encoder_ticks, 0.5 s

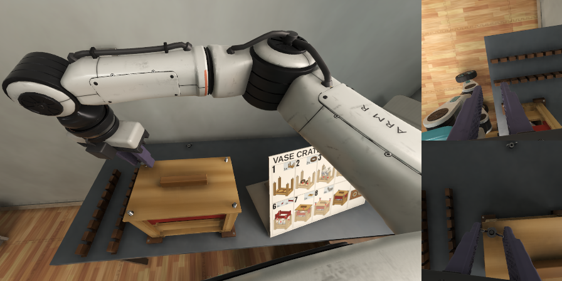R joints 102 -13 -91 77 89 -94 109, 423 125 246, 23 -8 -97, -34 -94 0, 37. L joints 137 86 -104 129 -66 113 -50, 280 360 328, 0 0 -100, 99 -14 0, 30. Torso joints 390. Base. Head -12 46. Camera 149 -17 580, 68 -15 -72, -21 -98 0
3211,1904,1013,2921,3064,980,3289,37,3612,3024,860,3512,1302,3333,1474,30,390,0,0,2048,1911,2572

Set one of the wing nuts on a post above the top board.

3210,1858,1003,2840,3086,944,3463,27,3612,3025,860,3511,1302,3333,1473,30,390,0,0,2048,1910,2572
